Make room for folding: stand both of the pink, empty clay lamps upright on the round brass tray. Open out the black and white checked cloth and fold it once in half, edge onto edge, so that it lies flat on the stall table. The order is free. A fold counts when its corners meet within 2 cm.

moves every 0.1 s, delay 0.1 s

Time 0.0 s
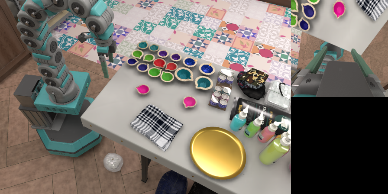C553 R465675416500600500487500401080e409612436

hold
R502503500499501498500
R507506500499502495500
R512511501498503491500
R518515501496504487500
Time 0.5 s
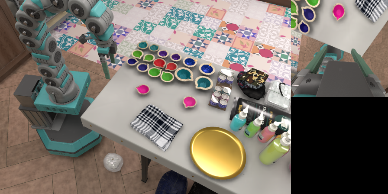C553 R467677416505600499485500401080e408613436

R521517502496506485500
R523517501496506484500
R522518501495506484500
R521517501495506483500
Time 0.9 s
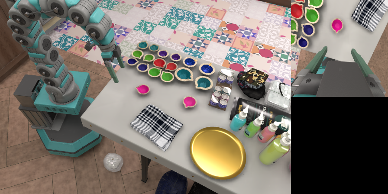C553 R476686417525596491477497403080e401615440

R522516501496505483500
R522516501496505484500
R522517501496506484500
R521516501496506483500
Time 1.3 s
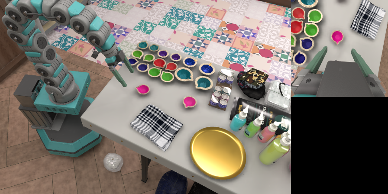C553 R486693418546587482468498405080e397619446

R518513500496505485500
R513510501497503489500
R508506500498502493500
hold
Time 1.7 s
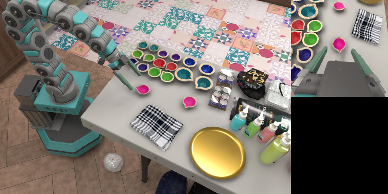C553 R493699418559577475461499408080e397623453

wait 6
R499500499
hold
hold
R501501499
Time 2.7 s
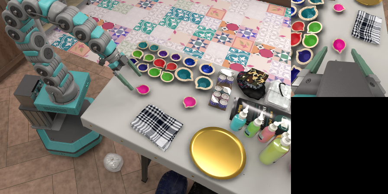C553 R493699418561575474461500408080e397624454

R504504498
R508508496
R514514494
R517518492
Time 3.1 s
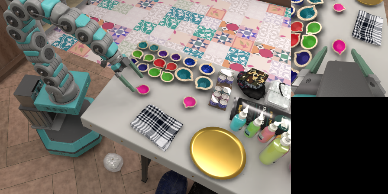C553 R496702417561575474461500408080e399625453

R517518492
R514515494
R510513495
R507510496
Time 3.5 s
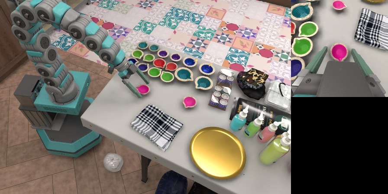C553 R503709414560575474461500408080e409627450

R504505498
R501501499
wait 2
R500500499500500500497
hold
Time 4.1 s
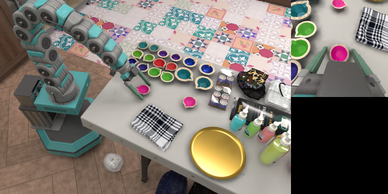C553 R505711414561575474461500408080e412628449

hold
R499500500500500500497
hold
R500500499500500500497
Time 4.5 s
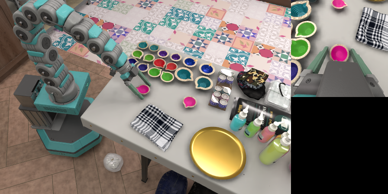C553 R505711414561575474461500408074e412628449

hold
R500500499500500500497
hold
R500500500500500500497
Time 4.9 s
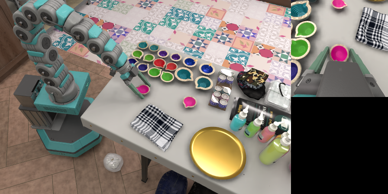C553 R505711414561575474461500408068e412628449

hold
R500500499500500500497
hold
R499500499500500500497
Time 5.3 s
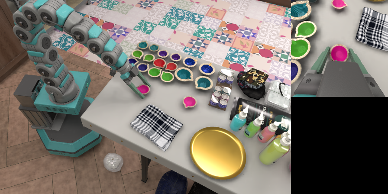C553 R505711414561575474461500408062e412628449

hold
R500500500500500500497
hold
R500500499500500500497
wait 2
R500493499
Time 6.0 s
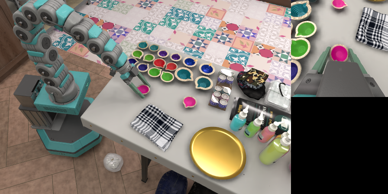C553 R505711414561575475461500408059e412628449

R501485497
R505477492
R511473486
R520479474500500499500
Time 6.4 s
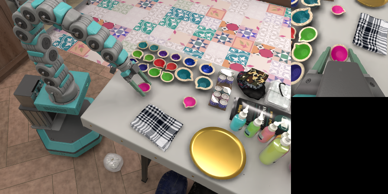C553 R506704411561575475461500408059e411626448

R528490463499500498500
R532497458499500497500
R533500457
R533500456498500497500
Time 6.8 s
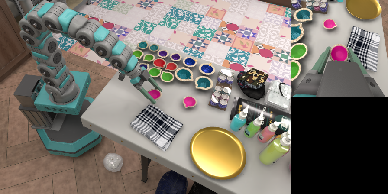C553 R519700396562574474462500408059e420626436

R533500457498501497500
R532499458499501497500
R533499457498500497500
R533501457498500497500
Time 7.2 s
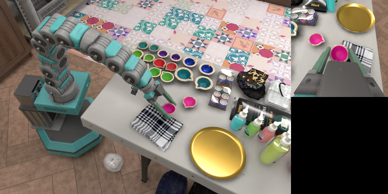C553 R534700377564572474461501408059e433632421

R533499457498500496500
R533499458
R533499458499501497500
R533499460498501497500
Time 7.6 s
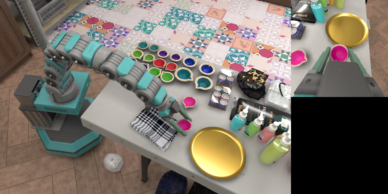C553 R549700358566570473462500408059e447641407

R532500460498500497500
R530500463498500497500e536531480
R527499466498501497500e533529480
R524502471e528530478
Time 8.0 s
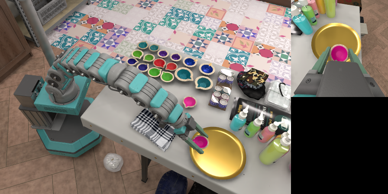C553 R562701340568568471461500408059e463654397

R522508476499500497500
R516513482
R511513489
R505508494
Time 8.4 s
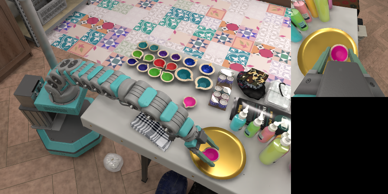C553 R571705330569566471461500408059e474668389

hold
R500499501
hold
R500499501
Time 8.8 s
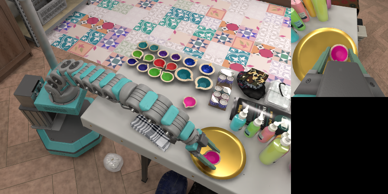C553 R571707329569566471461500408059e475671387

hold
hold
R499497502
hold
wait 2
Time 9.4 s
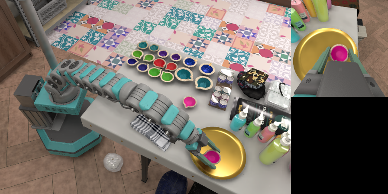C553 R571707330570566471461500408059e475670388

R500502501
R500504501
R499505501
R499504501500500500509
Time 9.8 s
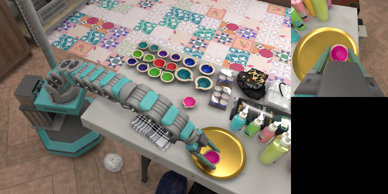C553 R572708330569566471461500408059e475671388

R499502501
hold
hold
hold
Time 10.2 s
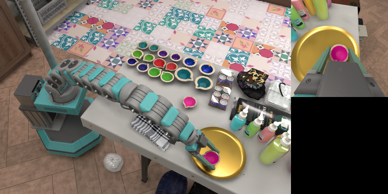C553 R571709330569566471461501408063e475670388

hold
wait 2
R496494502
R492489504
R486481509
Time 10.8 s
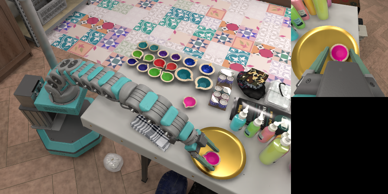C553 R570708330569566471461501408068e474669388

R482477515500498500512
R482481526500493501500
R485489536500487503500
R488494542500484504500
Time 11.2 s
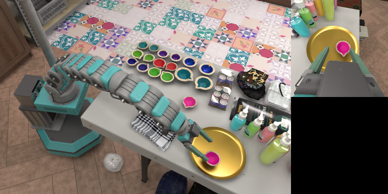C553 R563701339571566475467500405074e465658392

R489497545500484503500
R489498546500483503500
R488499547501483504500
R488497546501483504500
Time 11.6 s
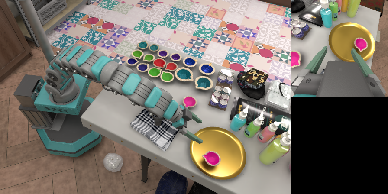C553 R558700358572569493492498400080e457650396

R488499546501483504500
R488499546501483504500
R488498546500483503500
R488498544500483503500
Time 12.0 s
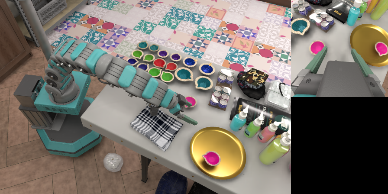C553 R553700378568573510516499401080e452645400

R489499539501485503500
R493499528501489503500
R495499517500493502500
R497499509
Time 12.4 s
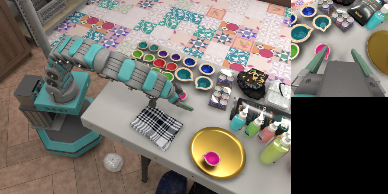C553 R549699393562575523535500406080e450642403

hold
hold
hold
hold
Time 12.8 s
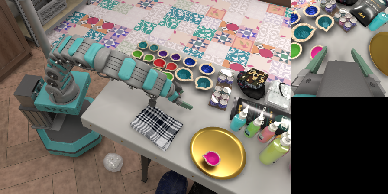C553 R548699394561575524536500407080e450642404

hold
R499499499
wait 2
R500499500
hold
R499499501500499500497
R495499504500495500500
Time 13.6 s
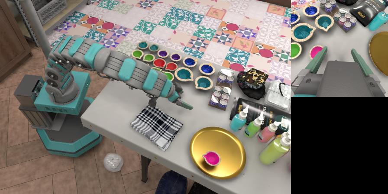C553 R549700394561575524536500407080e451642404

R491499508500490500500
R488499511500486500500
R486499513501483500500
R486499514501483500500
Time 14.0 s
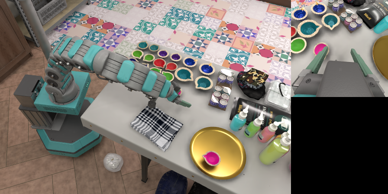C553 R545700397557576531548500413077e450643402

R485500514500483501500
R484500513500482501500
R485500513500483500500
R487500513500485500500
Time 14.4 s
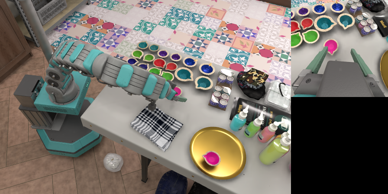C553 R539699403547576545569500428077e452645399

R489498510500487500500
R494498505500492500500
hold
hold
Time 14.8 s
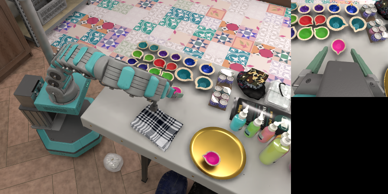C553 R535699407539576553581499442077e454647398

hold
R499500500
R499500500
R499501500
hold
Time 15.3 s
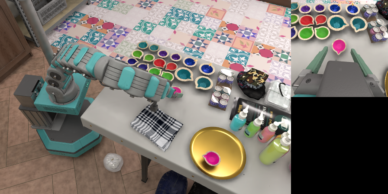C553 R534699407538576553582500442077e454647398

hold
hold
R501503504
R503508507
R506513511
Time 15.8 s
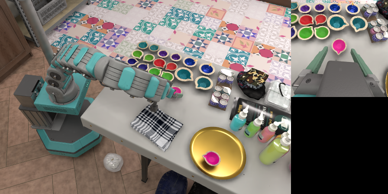C553 R535701407538576553581500442077e454648398

R508515513500500500500
R508515513
R507514512
R505511509
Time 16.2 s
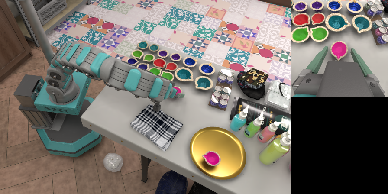C553 R538707412538576554582500442077e456649400

R504508506
R502504503
hold
hold
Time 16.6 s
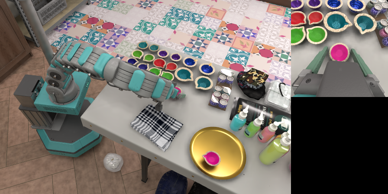C553 R540711415538576553582500442077e458650401

R500500501500500500497
hold
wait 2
R499500501500500500497
hold
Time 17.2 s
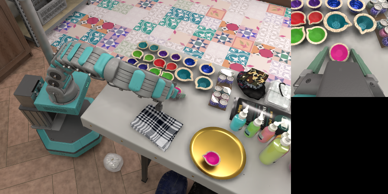C553 R540711415538576553581500442074e458650401

R499500501500500500497
hold
R499500501500500500497
hold
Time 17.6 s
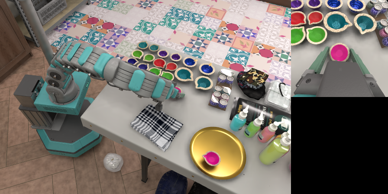C553 R540711415538576553581500442068e458650401

R499500501500500500497
hold
R500500501500500500497
hold
R499500501500500500497
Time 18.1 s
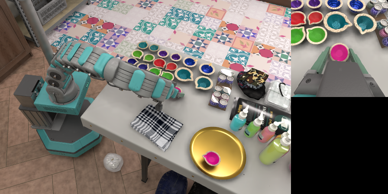C553 R540711415538575553581500442062e458650401

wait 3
R500493500
R501485498
R503477494500501500500
R507474489500503499500
R511481485501509499500
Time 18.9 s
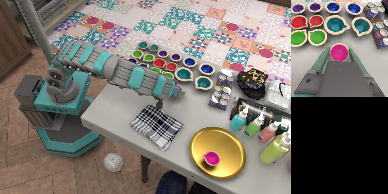C553 R541705414538576553581500441062e459649401

R515488479501515498500
R516495475500518498500
R517499473500519498500
R518500472501519497500
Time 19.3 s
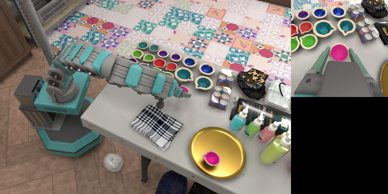C553 R547700405549575545568499427062e458649401

R518500471500519497500
R518499470500519498500
R518499471500519497500
R517500471500519497500
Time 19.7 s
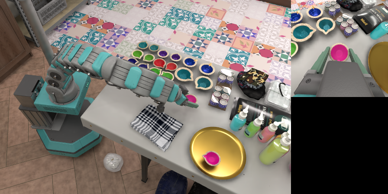C553 R556700393562572530545498411062e458649400

R517499470500519497500
R517500470500519498500
R517501471500519498500
R517500470500520497500
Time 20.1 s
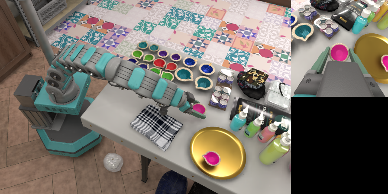C553 R564700380570570512519498402062e461650401

R516499470500520497500
R516498471500519497500
R515499471500519497500
R515500470500519498500
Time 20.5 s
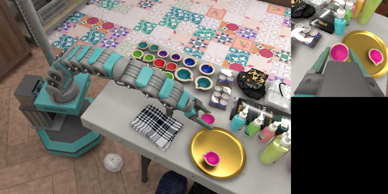C553 R572700367573568492490499400062e467653403

R515501471500518498500
R514506473500515498500
R512511478499510498500
R508513484499505498500
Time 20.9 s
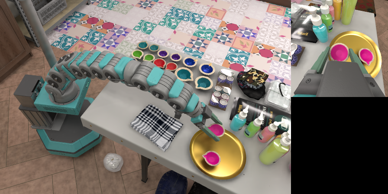C553 R578702354570567474465500406062e476660403

R505510490
R502505495
hold
R499498500
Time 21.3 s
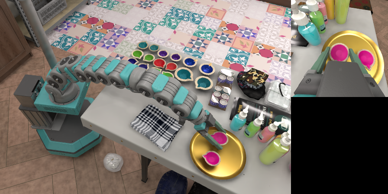C553 R581707349570566471461500408062e480666401

hold
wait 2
R499498501
R500497501
hold
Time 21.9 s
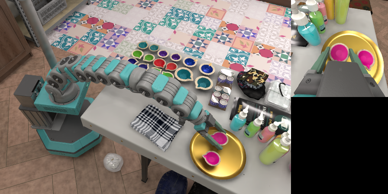C553 R581707349570565471461500408062e480666401

hold
hold
R499501501
R499504501
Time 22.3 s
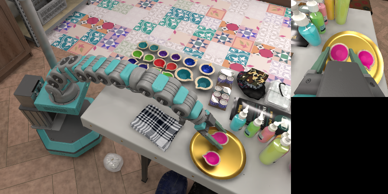C553 R582707350570565471461500408062e480666401

R499505500
R499505500500500500509
hold
hold
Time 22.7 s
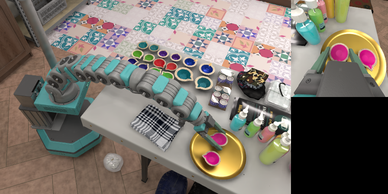C553 R581709350570565471461500408062e480666401

hold
R499500500
hold
hold
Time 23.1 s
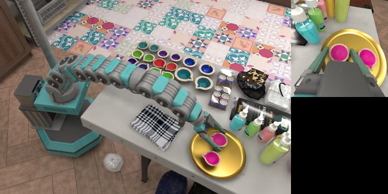C553 R581709349570565471461500408071e479666401

hold
R496495502
R492489504
R485482506
R479479507500499501497
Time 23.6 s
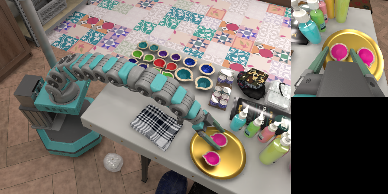C553 R579707351570565471461500408071e478664402

R475480506500494502500
R474490505501489504500
R473496505501485504500
R472498505500484504497
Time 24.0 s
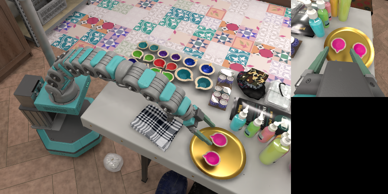C553 R568701353570568479472499404068e468655401

R471499503500484505497
R471500504500483505500
R470500504500483505497
R469500504501483505500
